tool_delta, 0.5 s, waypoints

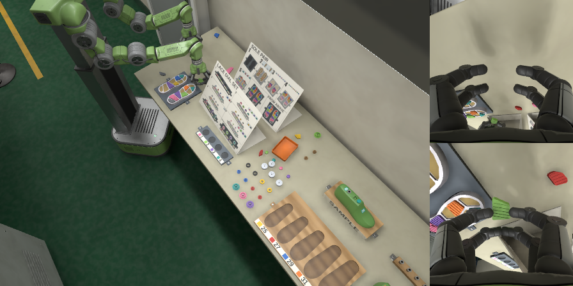R -206 1535 1241, 3 98 -20, 99 -1 10, 23, tips 18 -19 131, 18 19 131, -18 6 131, -18 -6 131. L -266 1527 1525, 5 98 -19, 95 1 30, 43, tips 18 30 131, 18 -29 131, -18 -30 131, -18 30 131. Base. Camera 1593, -7 88 48, 100 8 0

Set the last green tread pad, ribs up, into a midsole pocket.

R543364490516500571485t500504499i500495498m500495498r500505498 L535585492481500406499t500499500i500500500m500500500r500500500 B501500500
